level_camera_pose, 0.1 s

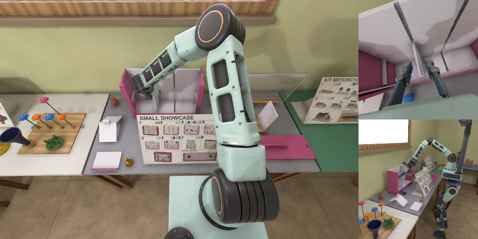R -152 627 610, 0 80 59, 100 0 0, 40. Base. Camera 810, 0 83 56, 100 0 0
R462657402500580559600500500040 B500500500

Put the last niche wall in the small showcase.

R463649398500581559600500500040
